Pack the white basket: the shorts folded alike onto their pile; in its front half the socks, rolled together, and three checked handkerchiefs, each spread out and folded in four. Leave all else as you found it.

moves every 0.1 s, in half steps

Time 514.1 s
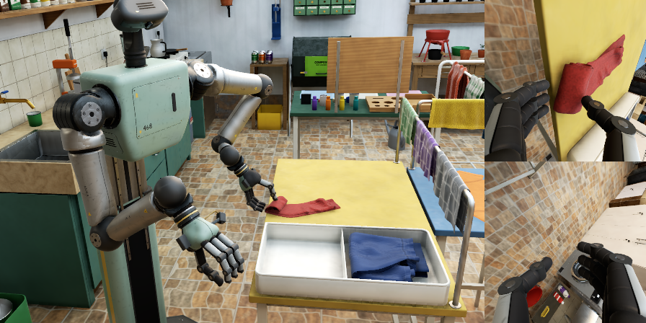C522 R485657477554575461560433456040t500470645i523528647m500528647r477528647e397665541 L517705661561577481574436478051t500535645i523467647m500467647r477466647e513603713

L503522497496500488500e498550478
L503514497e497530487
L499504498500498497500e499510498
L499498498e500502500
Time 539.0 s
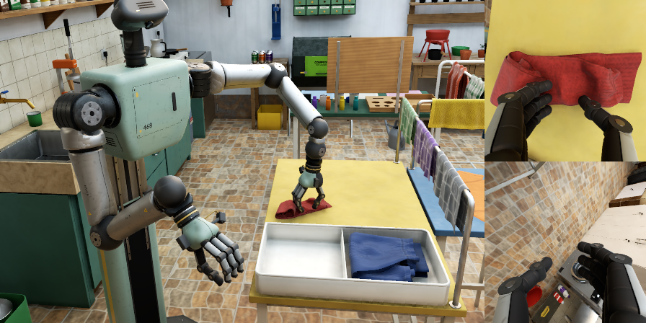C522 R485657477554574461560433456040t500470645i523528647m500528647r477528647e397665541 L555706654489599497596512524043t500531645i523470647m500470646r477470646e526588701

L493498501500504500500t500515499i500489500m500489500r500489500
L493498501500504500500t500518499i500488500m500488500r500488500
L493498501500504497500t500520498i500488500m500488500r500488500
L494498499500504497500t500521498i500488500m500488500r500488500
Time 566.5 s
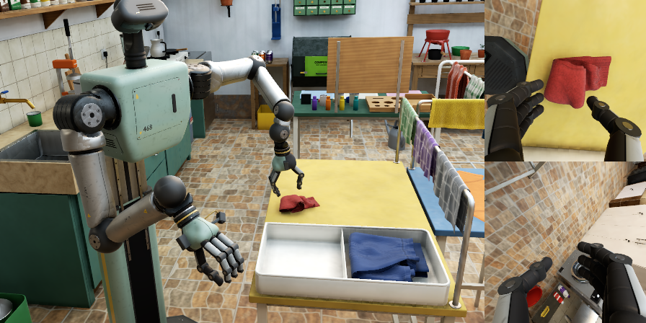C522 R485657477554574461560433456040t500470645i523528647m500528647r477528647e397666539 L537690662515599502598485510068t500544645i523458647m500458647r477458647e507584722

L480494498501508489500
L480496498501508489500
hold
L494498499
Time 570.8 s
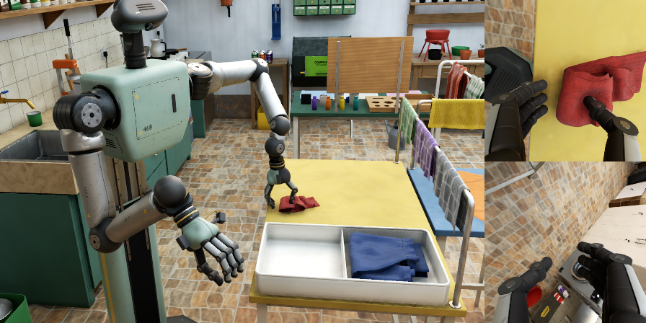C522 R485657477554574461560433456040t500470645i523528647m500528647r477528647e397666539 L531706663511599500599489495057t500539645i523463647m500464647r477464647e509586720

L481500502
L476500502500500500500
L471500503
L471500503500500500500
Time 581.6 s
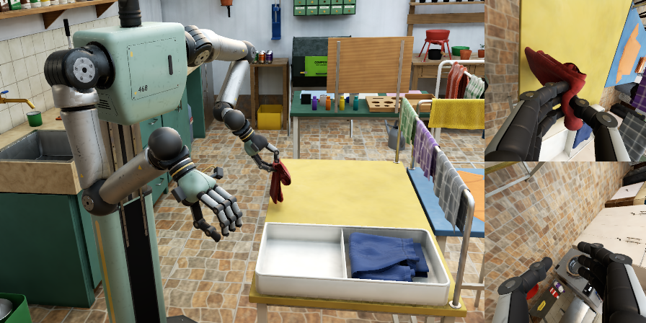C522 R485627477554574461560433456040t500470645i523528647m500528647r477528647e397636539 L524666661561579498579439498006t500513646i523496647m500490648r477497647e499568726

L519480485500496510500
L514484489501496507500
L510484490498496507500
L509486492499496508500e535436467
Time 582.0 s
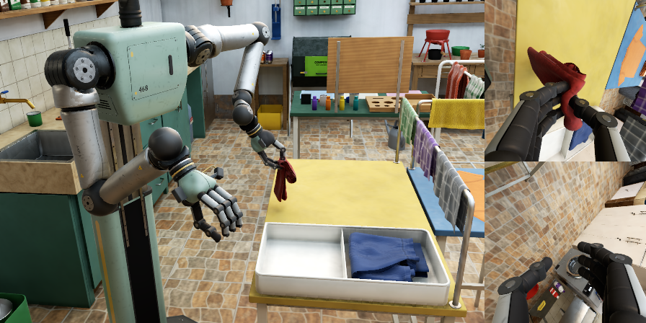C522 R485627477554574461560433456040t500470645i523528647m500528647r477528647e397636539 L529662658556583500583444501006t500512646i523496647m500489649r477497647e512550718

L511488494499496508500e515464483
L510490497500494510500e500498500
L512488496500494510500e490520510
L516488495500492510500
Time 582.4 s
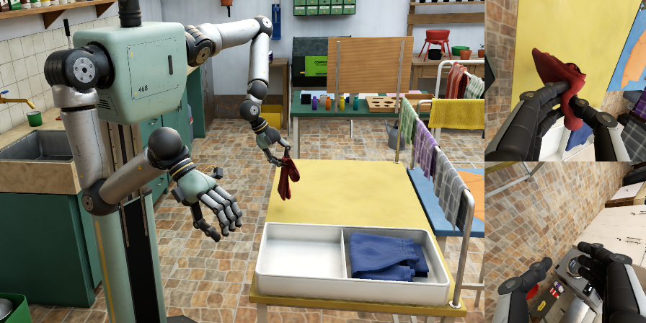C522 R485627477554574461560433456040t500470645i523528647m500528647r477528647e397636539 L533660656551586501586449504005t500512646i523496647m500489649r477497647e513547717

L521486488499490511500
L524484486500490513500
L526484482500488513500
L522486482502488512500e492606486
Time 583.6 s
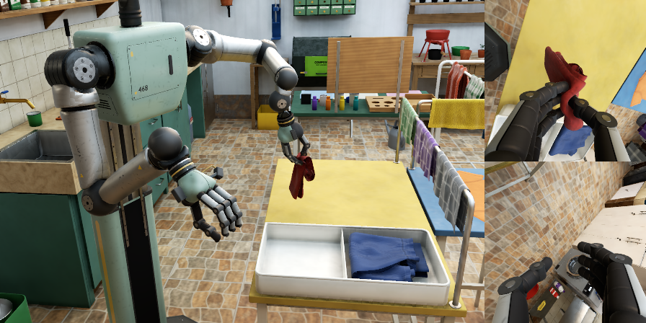C522 R485627477554574461560433456040t500470645i523528647m500528647r477528647e397636539 L546653646530595507593469521005t500512646i523496647m500489649r477497647e518567710

hold
hold
hold
hold
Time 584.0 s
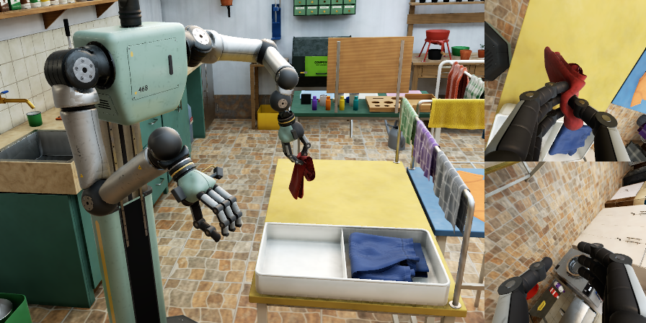C522 R485627477554574461560433456040t500470645i523528647m500528647r477528647e397636539 L546653646530595507593469521005t500512646i523496647m500489649r477497647e518567710

hold
hold
hold
hold
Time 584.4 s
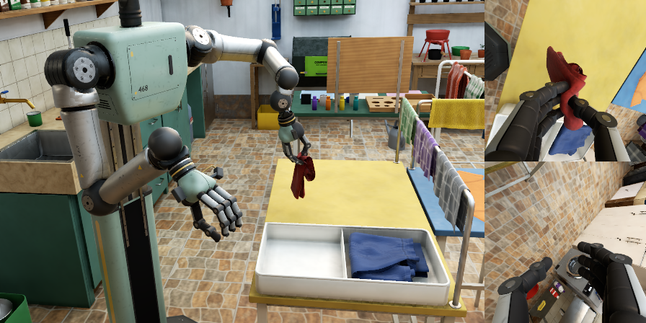C522 R485627477554574461560433456040t500470645i523528647m500528647r477528647e397636539 L547653645530595507593469521005t500512646i523496647m500489649r477497647e518567710

hold
hold
hold
hold
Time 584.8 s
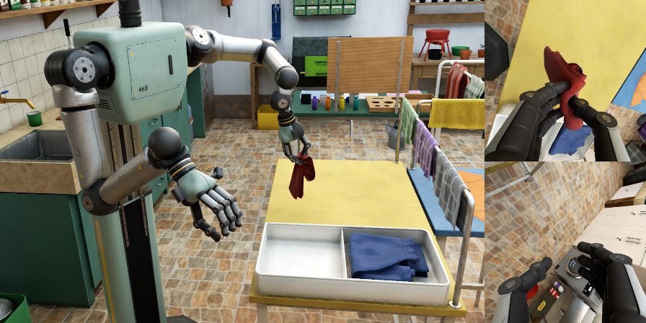C522 R485627477554574461560433456040t500470645i523528647m500528647r477528647e397636539 L546653645530595507593469521005t500512646i523496647m500489649r477497647e518567710

hold
hold
hold
hold
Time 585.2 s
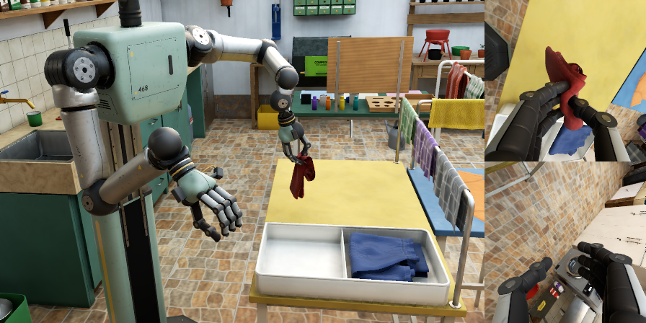C522 R485627477554574461560433456040t500470645i523528647m500528647r477528647e397636539 L546653645530595507593469521005t500512646i523496647m500489649r477497647e518567710

hold
hold
hold
hold
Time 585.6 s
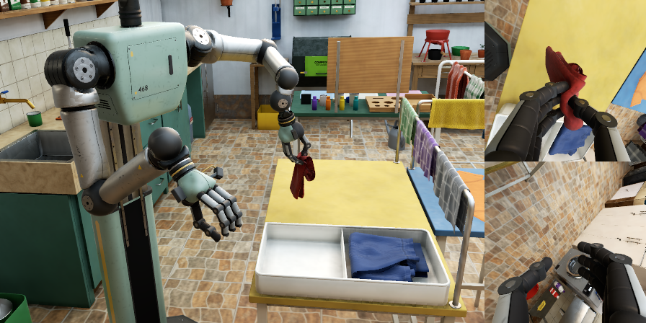C522 R485627477554574461560433456040t500470645i523528647m500528647r477528647e397636539 L546653645530595507593469521005t500512646i523496647m500489649r477497647e518567710

hold
hold
B500500495
B500500484
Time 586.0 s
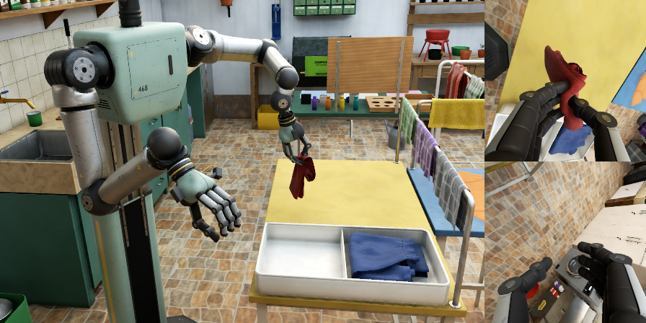C522 R484627477554574460560433456040t500470645i523528647m500528647r477528647e396636539 L547653644530595507593469520005t500512646i523496647m500489649r477497647e519567709

B500500470
B500500457
B500500446
B500500438
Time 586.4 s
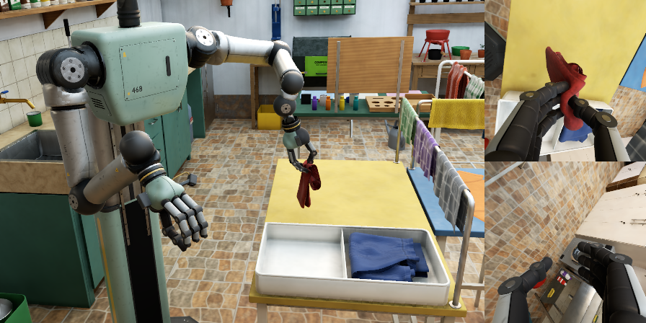C522 R463627467547575453553433448040t500470645i523528647m500528647r477528647e387636541 L550653624531595502595469507005t500512646i523496647m500489649r477497647e529567695

B500500432
B500500428
B500500427
B500500428
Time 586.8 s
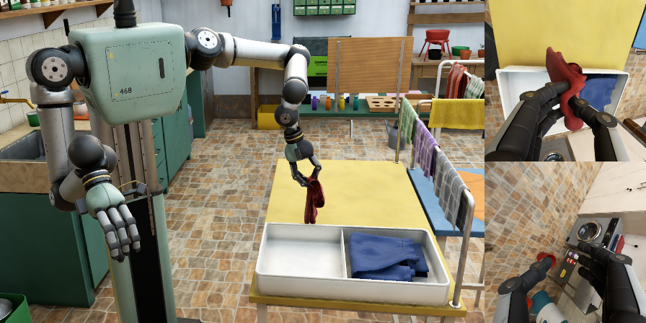C522 R429627458536574444540433437040t500470645i523528647m500528647r477528647e372636547 L548653592531595496594469486005t500512646i523496646m500489649r477498647e544567666

B500500433
B500500439
B500500447
B500500460
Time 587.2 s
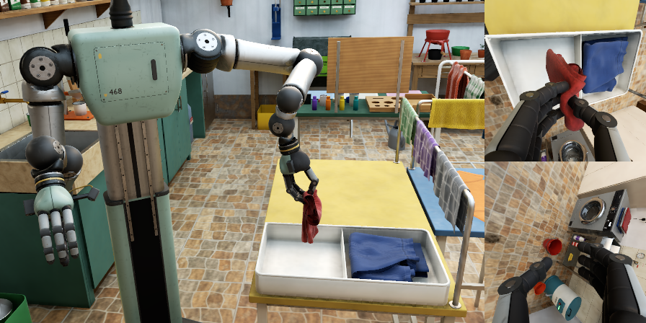C522 R404627456527574439530433432040t500470645i523528647m500528647r477528647e360636555 L542653569530595491591469471005t500512646i523496646m500489649r477498647e551567639

B500500471
B500500485
L498498501
hold
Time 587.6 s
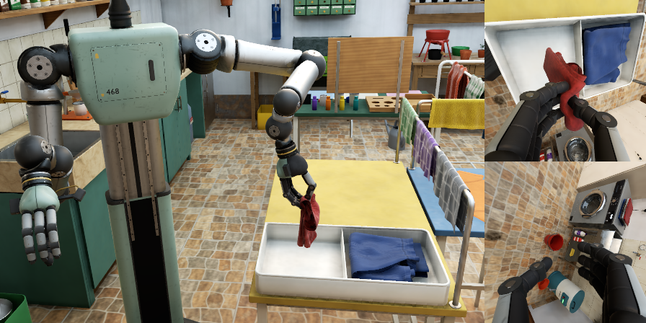C522 R395627457523574437526433430040t500470645i523528647m500528647r477528647e356636557 L540653562529595489589469466005t500512646i523496646m500489649r477498646e552567631

hold
hold
hold
hold
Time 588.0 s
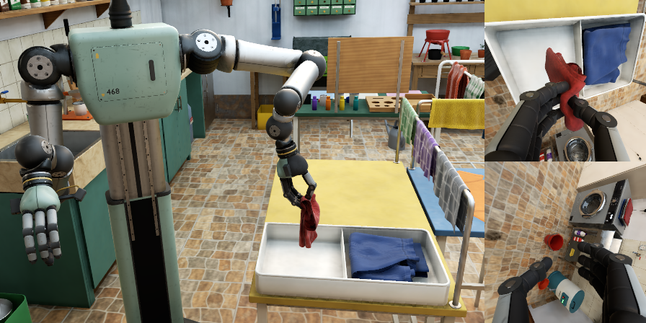C522 R395627456523574437526433430040t500470645i523528647m500528647r477528647e356636557 L540653562529595489589469466005t500512646i523496646m500489649r477498646e552567631

hold
hold
hold
hold
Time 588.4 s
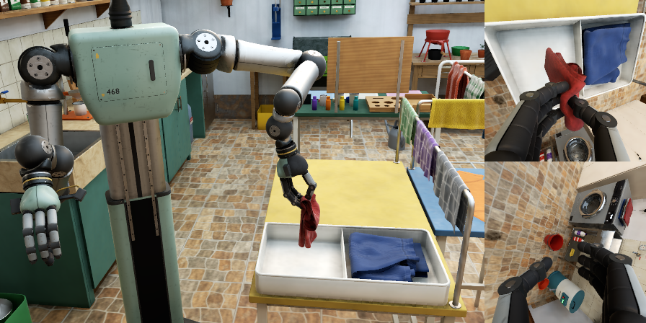C522 R395627457523574437526433430040t500470645i523528647m500528647r477528647e356636557 L540653562529595489589469466005t500512646i523496646m500489649r477498646e552567631

hold
hold
hold
hold
hold
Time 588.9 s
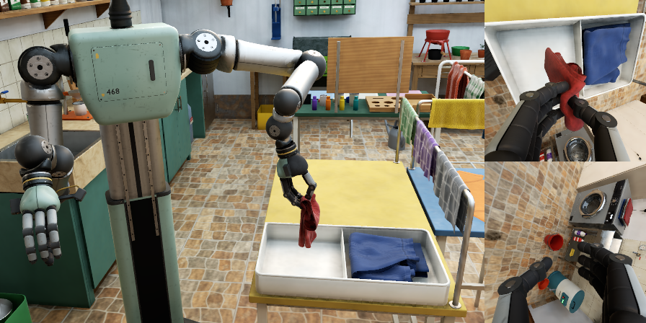C522 R395627456523574437526433430040t500470645i523528647m500528647r477528647e356636557 L540653562529595489589469466005t500512646i523496646m500489649r477498646e552567631

L501504482500498500500e501506476
L504508461500496500500e502510455
L505510452500494500500e503510449
L503512456500494500500e500512452
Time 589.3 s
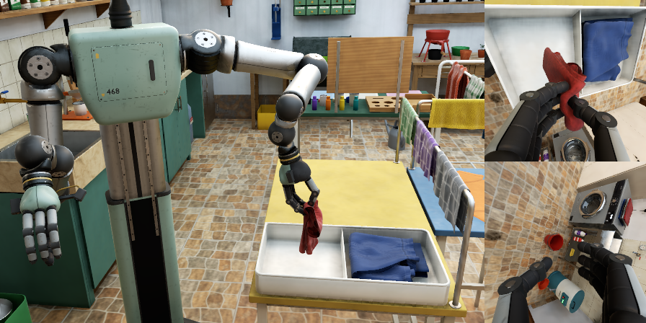C522 R395627456523575437526433430040t500470645i523528647m500528647r477528647e356636557 L541656554529595490590469469005t500512646i523496646m500489649r477498646e552568624

L500512462499494498500e498514456
L498512466499494498500e496514457
L496514470500494500500e497510461
L495516471500494500500e496506460
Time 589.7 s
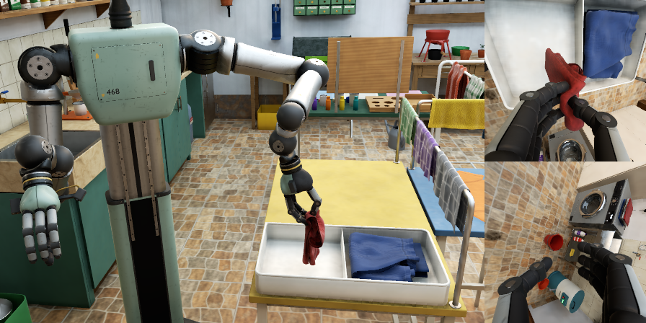C522 R395627457523574437526433430040t500470645i523528647m500528647r477528647e356636557 L541659546529595492591469473005t500512646i523496646m500489649r477498646e552571615

L496516475499494498500e496502463
L495516478499494498500e497500467
L496518483500494500500e496500470
L496518485500496500500e496502473
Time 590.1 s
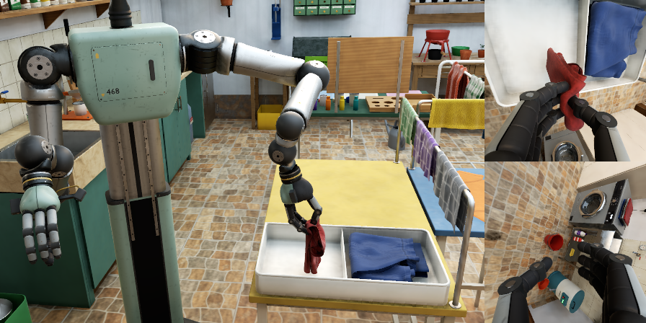C522 R395627456523574437526433430040t500470645i523528647m500528647r477528647e356636557 L541664541530595493592469478005t500512646i523496646m500489649r477498646e551571608

L491520489500498500500e497506480
L487520493500498503500e496504483
L479524496
L473524498500500503500
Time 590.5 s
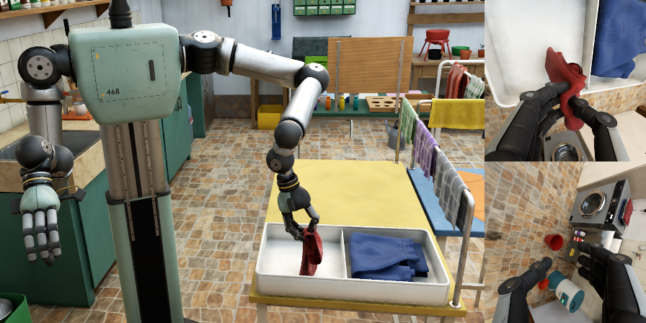C522 R395627457523574437526433430040t500470645i523528647m500528647r477528647e356636557 L538669539529596493593471479005t500512646i523496646m500489649r477498647e550572604

L467526501
L470524504501500504500
L471522505502500509500
L472522507503500510500
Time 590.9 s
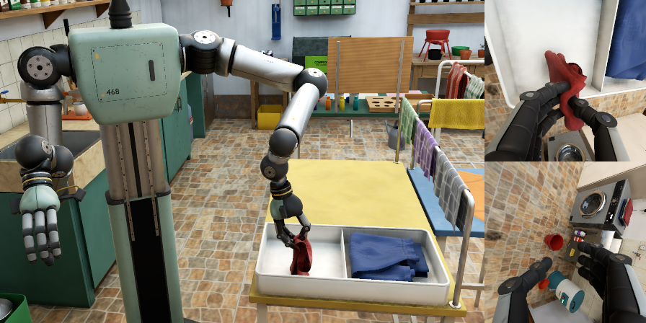C522 R395627456523574437526433430040t500470645i523528647m500528647r477528647e356636557 L531675540524597494594475478005t500512646i523496646m500489649r477498647e549576602

L473522511503500513500
L472520513503500513500
L473518514503500513500
L473518514503500513500
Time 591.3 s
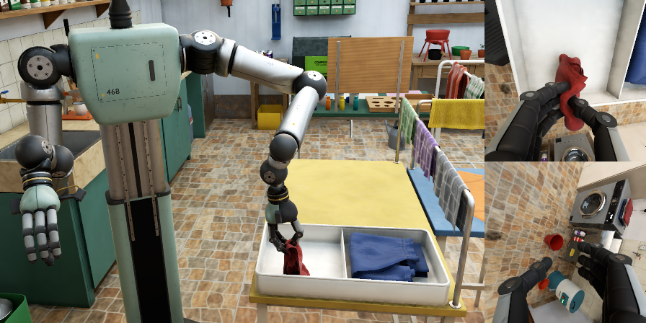C522 R395627456523574437526433430040t500470645i523528647m500528647r477528647e356636557 L526680542514599497596485478005t500511645i523496646m500489649r477498647e548578602

L474516513504500517500
L475516510503500520500
L476518512506500523500
L476518512506500526500
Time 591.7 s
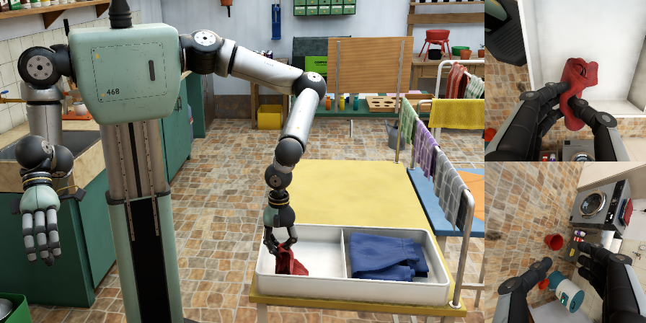C522 R395627457523574437526433430040t500470645i523528647m500528647r477528647e356636557 L520684545498600501597502478005t500511645i523496646m500489649r477498647e548579604

L479516509504500525500
L482516509504500525500
L488512507506500526500
L495512504506500526500
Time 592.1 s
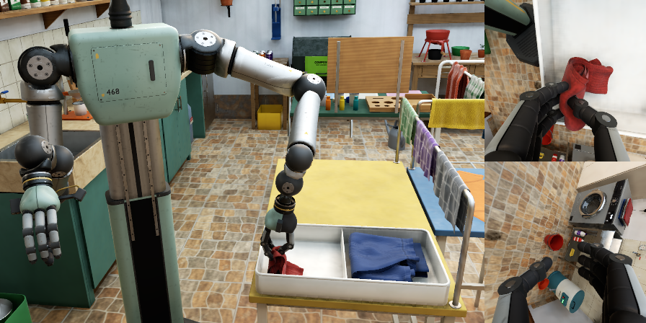C522 R395627457523574437526433430040t500470645i523528647m500528647r477528647e356636557 L517687546481598504596519478005t500511645i523496646m500489649r477498647e548580605

L501512502506500526500
L504510502506500523500
L507508502506500523500
L510508502507500525500
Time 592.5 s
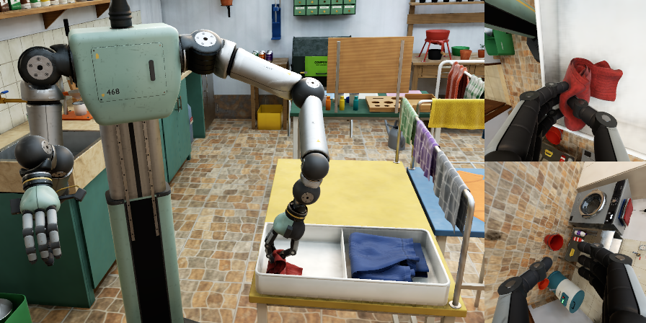C522 R395627456523574437526433430040t500470645i523528647m500528647r477528647e356636557 L518690547460591509589541480005t500511645i523496646m500489649r477498647e547583602

L516508500506500526500
L516506497505500522500
L510502500503500513500
hold
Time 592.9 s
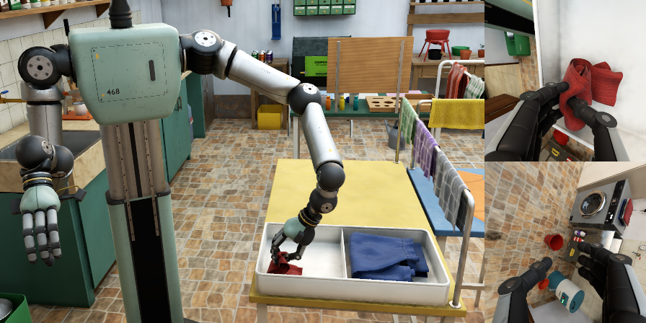C522 R395627456523575437526433430040t500470645i523528647m500528647r477528647e356636557 L521692546448585512583553481005t500511645i523496646m500489649r477498647e544585596

L497498503
hold
hold
hold
hold
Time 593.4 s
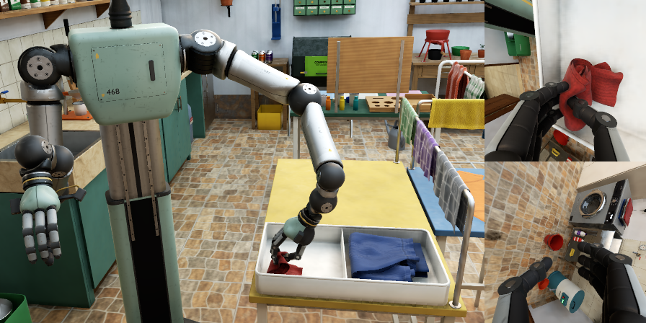C522 R395627456523574437526433430040t500470645i523528647m500528647r477528647e356636557 L521692546448585512583553481005t500511645i523496646m500489649r477498647e544585596

hold
hold
L508500501501500504500
L520502499502500509500
L523504500503500510500
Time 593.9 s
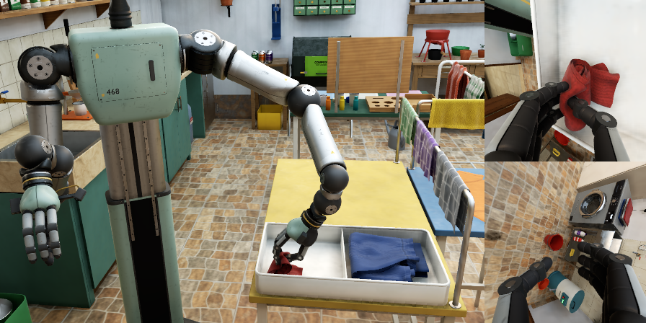C522 R395627457523574437526433430040t500470645i523528647m500528647r477528647e356636557 L523692546446583513581556481005t500511645i523496646m500489649r477498647e542586592

L522504498502500509500e479502448
L520506499502500509500e471506441
L520506502502500509500e459516433
L516512507505500509500e442526424
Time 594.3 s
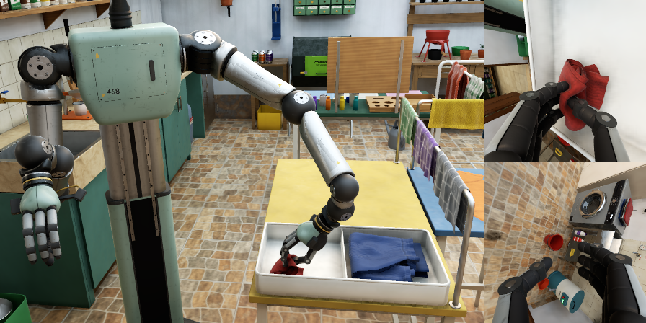C522 R395627456523575437526433430040t500470645i523528647m500528647r477528647e356636557 L528694546439578514576562483005t500511645i523496646m500489649r477498647e536588581

L522504498503500507500e432528424
L525500490498500504500e446526449
L525498493498500504500e470518478
L521506504
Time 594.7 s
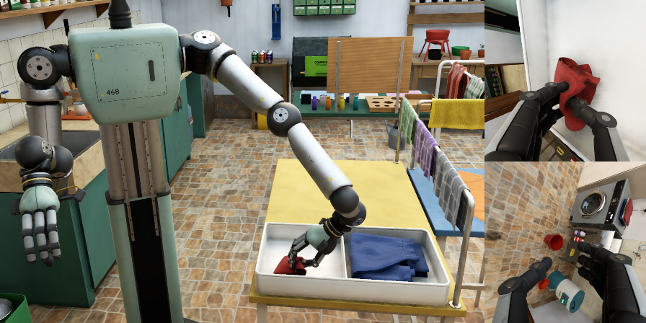C522 R395627456523575437526433430040t500470645i523528647m500528647r477528647e356636557 L534695544435575515573566483005t500511645i523496646m500489649r477498647e525593570

L524508504
L522510502500500500500
L520510502
L512508503499500496500
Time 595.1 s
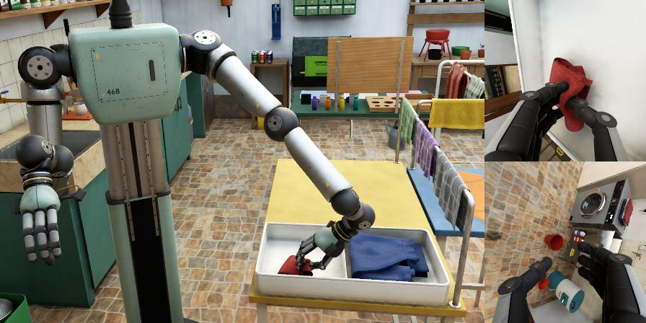C522 R395627457523574437526433430040t500470645i523528647m500528647r477528647e356636557 L539698545435574515572567483005t500511645i523496646m500489649r477498647e523597571

L507506502497500493500e505496503
L503504500496500485500e524470501
L501504504495498478500
L495500507495500478500e551456531
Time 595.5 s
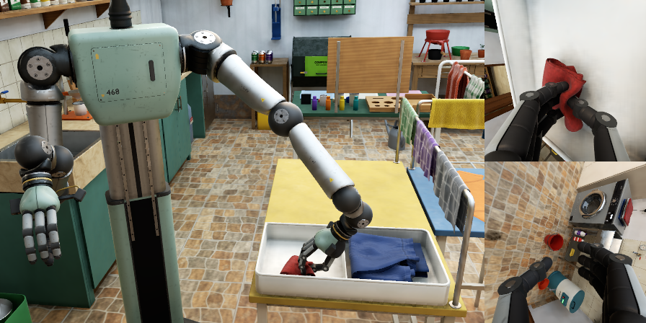C522 R395627456523575437526433430040t500470645i523528647m500528647r477528647e356636557 L541700544443581513579558482005t500511645i523496646m500489649r477498647e528592572

L493498508497502477500e559456555
L495496504494502474500e560464565
L498496501494500474500
L496498501493500475500
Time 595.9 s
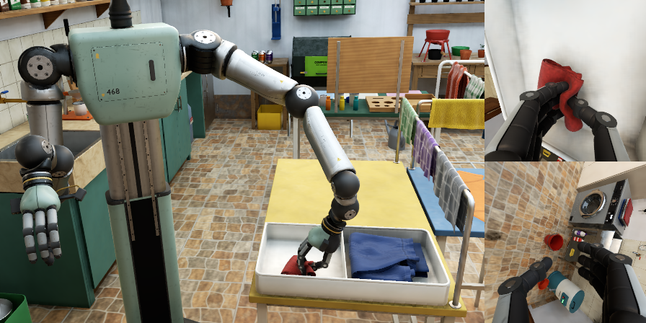C522 R395627457523574437526433430040t500470645i523528647m500528647r477528647e356636557 L541700545459591510588542480005t500511645i523496646m500489649r477498647e541584586

L493498501493500475500
L493498501496500475500
L494500502496500475500
L494500502493500475500
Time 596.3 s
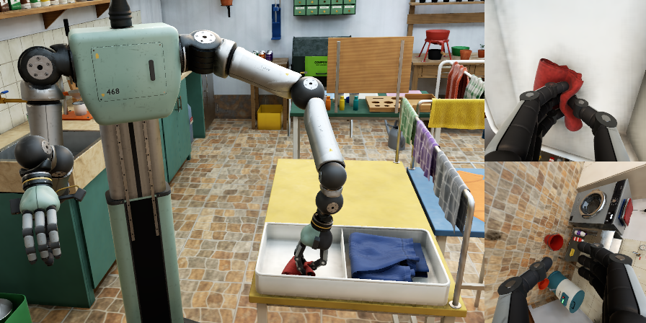C522 R395627457523574437526433430040t500470645i523528647m500528647r477528647e356636557 L540700545474596507594526478005t500511645i523496646m500489649r477498647e546580595

L494500502493500475500
L494500502494500477500
L494498502494500477500
L494498502496500485500
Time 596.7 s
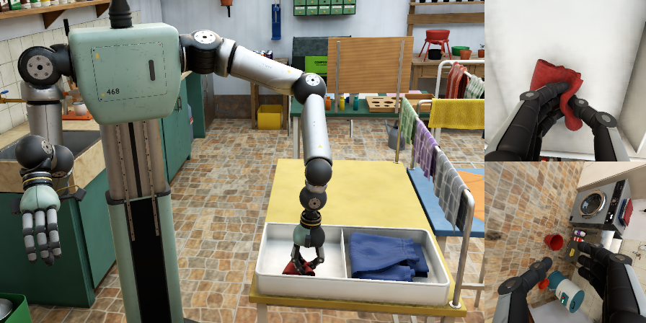C522 R395627457523574437526433430040t500470645i523528647m500528647r477528647e356636557 L540700545495600501597505477005t500511646i523496646m500489649r477498647e548579600

hold
hold
hold
hold
L496498495500496500500
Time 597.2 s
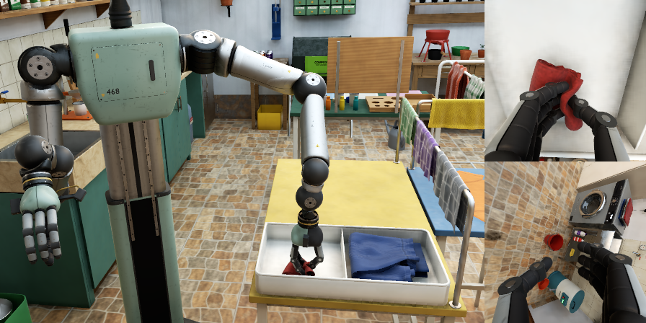C522 R395627456523574437526433430040t500470645i523528647m500528647r477528647e356636557 L540701545497600501597503477005t500511646i523496646m500489649r477498647e548579600

L497498490500492500500
L496498488500492500500
L496498488502490499500
L496498488502490499500
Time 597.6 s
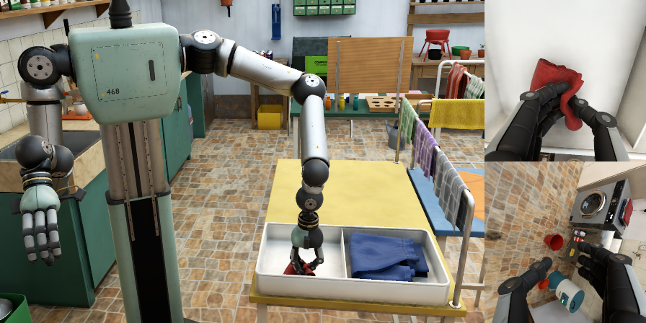C522 R395627457523574437526433430040t500470645i523528647m500528647r477528647e356636557 L540700543496600501598504483005t500511646i523497646m500489649r477498647e547579598

L496496488499492498500
L496496488499492498500
L496498488500490500500
hold
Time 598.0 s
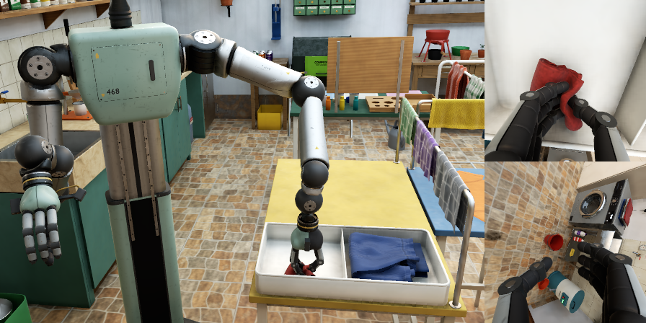C522 R395627457523574437526433430040t500470645i523528647m500528647r477528647e356636557 L539700539497600501599503491005t500511646i523497646m500489649r477498647e546580596

hold
hold
Lt500503499
hold
